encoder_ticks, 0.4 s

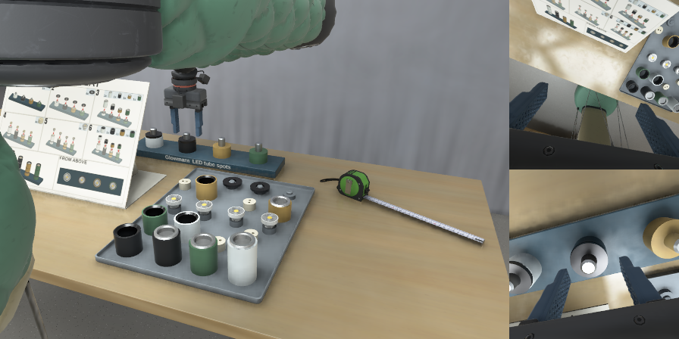R joints 84 16 -104 63 91 -73 59, 959 -25 89, 0 0 -100, -18 -98 0, 62. L joints 108 50 -89 122 -73 97 -107, 619 174 483, 0 0 -100, 0 -100 0, 110. Torso joints 816. Camera -150 -400 511, 89 14 -43, 16 -99 1
3002,2229,864,2766,3085,1218,2714,62,3274,2620,1041,3442,1220,3146,835,110,816

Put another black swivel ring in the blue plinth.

3041,2359,853,2964,3068,1215,2928,65,3272,2620,1040,3442,1218,3145,835,110,818
